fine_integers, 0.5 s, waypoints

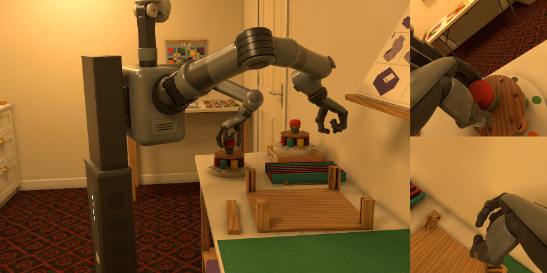R 570 -333 244, 0 0 -100, 94 -35 0, 5, tips 17 31 108, 25 61 109, 6 44 75, -13 41 66. L 453 155 125, 0 1 -100, 96 -28 0, 57, tips 16 -10 124, 27 -83 125, 6 -84 125, -13 -40 66. Base. Camera -429 -1401 560, 43 88 -22, 90 -45 -2
56953,-33334,24441,-25766,-17953,21,476,1740,3119,10784,2524,6120,10911,560,4368,7500,-1313,4051,6648,45251,15456,12488,-25072,-18743,-127,5670,1645,-1027,12360,2689,-8336,12456,560,-8359,12476,-1313,-4045,6632,0,0,0

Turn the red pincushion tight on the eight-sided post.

56910,-33260,24453,-25765,-17958,31,500,1739,3078,10779,2549,6124,10908,560,4370,7511,-1335,4065,6595,45360,15580,12429,-11187,-29198,-50,5691,1656,-972,12360,2690,-8369,12451,560,-8433,12478,-1321,-4044,6643,1,0,3
